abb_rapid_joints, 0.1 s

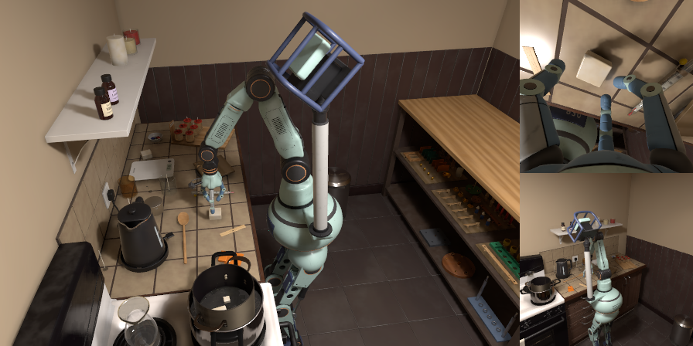R joints 8 11 134 1 30 86, 334 -45 986, 1 0 -100, -7 -100 0, 60, tips 0 -72 147, 18 10 146, -19 10 147. Torso joints 315. Base. Camera 288 1268 2034, -10 -81 -57, -99 13 -2
MoveAbsJ [7.6,10.7,133.9,1.2,30.5,85.7], vmax, fine, tool0;
g_MoveTo 59.7;
Set_thumb [0.0,-71.7,146.7];
Set_index [18.1,10.1,146.5];
Set_middle [-18.7,9.9,147.0];
Set_torso [315.3];
Set_base [0.0,0.0,0.0];

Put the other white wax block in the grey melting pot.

MoveAbsJ [7.5,10.6,133.9,1.1,30.4,85.8], vmax, fine, tool0;
g_MoveTo 59.6;
Set_thumb [0.0,-71.8,146.7];
Set_index [18.7,10.2,146.5];
Set_middle [-18.8,9.9,146.9];
Set_base [0.0,-0.1,0.0];
